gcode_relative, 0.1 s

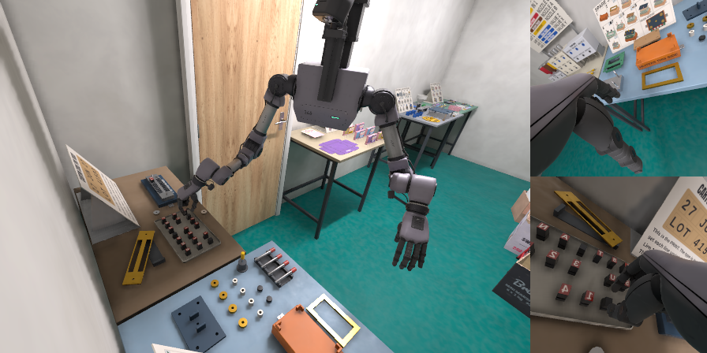R 489 -451 55, 0 0 -100, 73 -68 0, 9, tips 15 29 124, 22 64 126, 5 43 74, -11 40 66, -27 37 60. L 487 387 199, 0 0 -100, -100 0 0, 96, tips 15 12 123, 26 -105 124, 5 -106 125, -16 -106 122, -40 -102 103. Base. Camera 1214 162 795, -81 -29 -51, -38 92 8

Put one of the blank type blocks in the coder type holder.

T1 G91 G1 X-0.1 Y0.2 Z-0.8 A0.0 B0.0 C0.0 S9.6
